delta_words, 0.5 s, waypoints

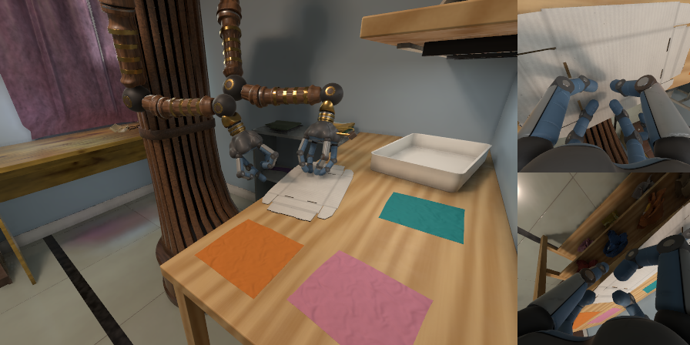R 2 359 787, 44 88 -18, 73 -47 -50, 15, tips 0 0 179, 34 0 132, 0 35 132, -34 0 132. L 194 350 822, -25 91 -33, 16 -30 -94, 39, tips 0 30 179, 29 0 178, -1 -29 178, -30 0 179. Base. Camera 1178, -1 40 92, 100 4 0

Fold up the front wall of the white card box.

R right 35 down 30 away 5 tipaway 4 ccw 4 tipright 2 open 1t500500499i500500500m500500500r500500500 L left 2 down 8 tipaway 0 open 16t500500500i512495505m505484506r500500500 B500500500
